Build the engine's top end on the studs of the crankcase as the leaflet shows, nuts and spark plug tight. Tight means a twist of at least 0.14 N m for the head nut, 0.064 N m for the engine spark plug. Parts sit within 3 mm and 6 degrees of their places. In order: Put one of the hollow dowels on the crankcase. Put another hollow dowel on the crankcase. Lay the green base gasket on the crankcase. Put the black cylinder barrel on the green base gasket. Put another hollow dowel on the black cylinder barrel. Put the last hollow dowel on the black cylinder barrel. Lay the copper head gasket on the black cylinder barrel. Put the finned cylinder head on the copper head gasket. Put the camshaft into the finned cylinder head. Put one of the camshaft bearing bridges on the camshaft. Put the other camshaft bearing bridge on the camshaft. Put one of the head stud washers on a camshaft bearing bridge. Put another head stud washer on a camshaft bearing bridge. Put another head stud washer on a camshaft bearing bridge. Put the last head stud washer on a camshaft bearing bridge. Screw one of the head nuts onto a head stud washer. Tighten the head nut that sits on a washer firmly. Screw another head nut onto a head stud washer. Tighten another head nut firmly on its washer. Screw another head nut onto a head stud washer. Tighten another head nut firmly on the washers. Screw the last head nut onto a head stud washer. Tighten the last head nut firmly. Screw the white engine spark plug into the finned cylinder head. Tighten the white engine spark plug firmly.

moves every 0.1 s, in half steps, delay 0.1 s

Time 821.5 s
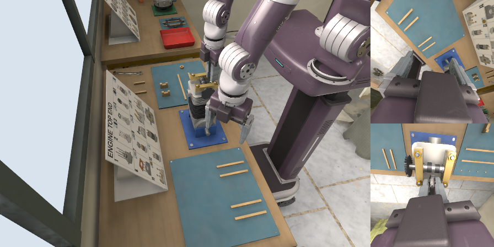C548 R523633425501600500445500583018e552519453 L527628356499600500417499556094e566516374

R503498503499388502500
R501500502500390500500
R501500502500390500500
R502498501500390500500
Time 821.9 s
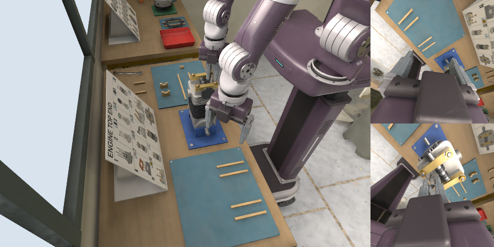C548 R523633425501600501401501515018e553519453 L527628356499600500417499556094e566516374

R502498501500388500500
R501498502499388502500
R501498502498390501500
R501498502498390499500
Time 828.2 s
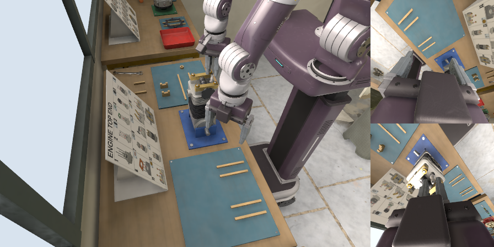C548 R523626425501600500593499463020e555515456 L527628356499600500417499556094e566516374

R485456546502498501540
R478480566502494501534
R473502584502492501500
R470516593502490501500
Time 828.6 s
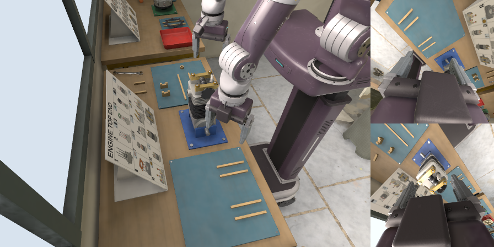C548 R520617434501600500594500465094e558510464 L527628356499600500417499556094e566516374

R469520597502486501500
R469520597502486501500
R469522597502488501500
R467522599502488501500
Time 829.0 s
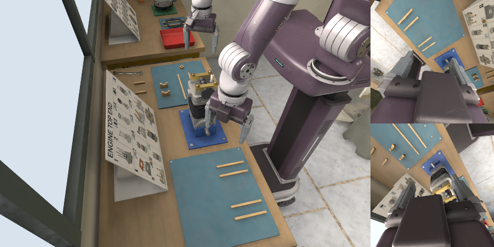C548 R513620454501600500596499473094e554510472 L527628356499600500417499556094e566516374

R467522599501486502500
R467522597501486502500
R471520590502486501500
R474516580502486501500
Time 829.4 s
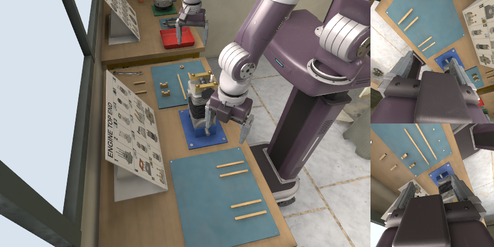C548 R506625475501600499599499483094e547513480 L527628356499600500417499556094e566516374

R481512561502488501500
R489508541504490501500
R496504524504492501500
hold
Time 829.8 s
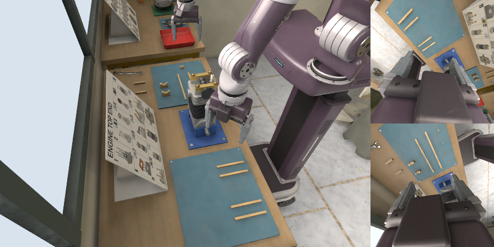C548 R501628488501600500600499492094e543516486 L527628356499600500417499556094e567516374

hold
R502500501499500502500
hold
hold
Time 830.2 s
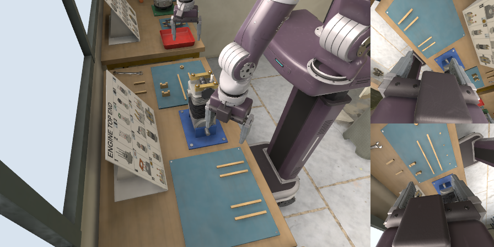C548 R501629489501600500600499494094e543516487 L527628356499600500417499556094e567516375

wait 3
R502498499
hold
R502498499
hold
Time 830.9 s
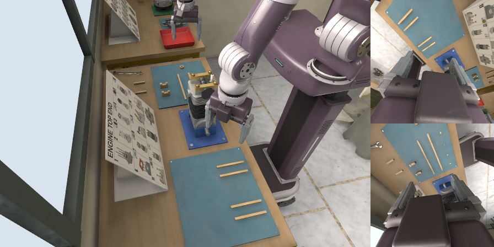C548 R501629489501600500600499494094e543516487 L527628356499600500417499556094e566516375

hold
hold
hold
hold
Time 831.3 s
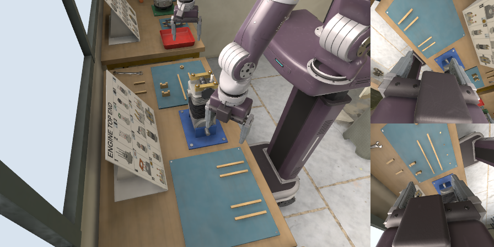C548 R501629489501600500600499494094e543516487 L527628356499600500417499556094e566516375

hold
hold
hold
hold
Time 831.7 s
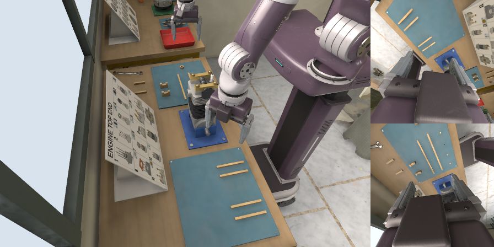C548 R501629489501600500600499494094e543516487 L527628356499600500417499556094e566516375

done
